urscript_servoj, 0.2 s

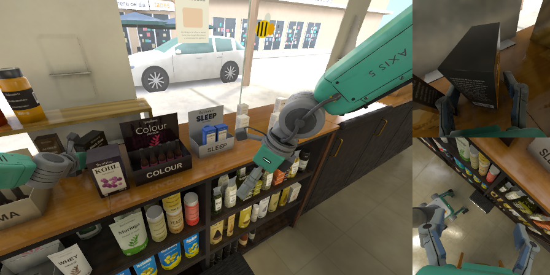R joints 158 22 14 131 134 19 4, 425 -236 113, 26 22 -94, 64 -77 0, 116. L joints 107 25 38 81 11 30 124, 777 250 44, 89 -12 -44, -13 -99 0, 81. Torso joints 373. Base. Camera 131 -26 442, 83 -25 -50, -29 -96 0
servoj([2.7494, 0.3865, 0.2415, 2.2905, 2.3450, 0.3246, 0.0617]) # right
rq_move(0) # right
servoj([1.8687, 0.4369, 0.6694, 1.4194, 0.1914, 0.5167, 2.1645]) # left
rq_move(76) # left
set_torso([0.373])
set_base([0.000, 0.000, 0.0000])

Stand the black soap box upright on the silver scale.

rq_move(160) # left
set_base([0.000, 0.000, -0.0001])
